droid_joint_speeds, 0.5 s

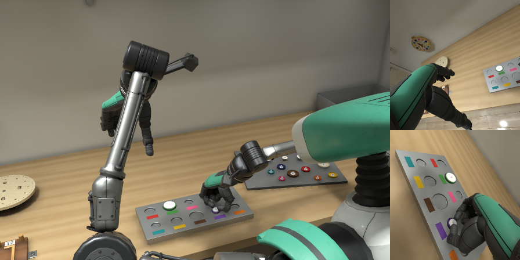R joints 103 29 -88 111 -124 75 -113, 520 36 863, -1 1 -100, 94 33 0, 3, tips 18 34 107, 18 59 108, 7 44 74, -10 40 66, -21 39 59. L joints 121 59 -49 102 84 -115 38, 467 285 1185, 0 0 -100, -100 0 0, 96, tips 15 12 123, 21 -106 124, 4 -106 125, -13 -107 122, -28 -104 102. Torso joints 147. Base. Camera -242 613 1578, 75 -50 -44, -57 -82 -3

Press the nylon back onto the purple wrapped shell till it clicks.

[-0.03, 0.00, -0.03, 0.00, -0.05, -0.03, 0.02, 1.00, 0.000, 0.006, -0.001, 0.002, -0.008, -0.003, -0.002, 0.000, 0.000, -0.002, 0.000, 0.000, 0.002, 0.000, 0.001, 0.00, 0.00, 0.00, 0.00, 0.00, 0.00, 0.00, 0.00, 0.000, 0.000, 0.000, 0.000, 0.000, 0.000, 0.000, 0.000, 0.000, 0.000, 0.000, 0.000, 0.000, 0.000, 0.000, 0.000, 0.000, 0.000, 0.000]
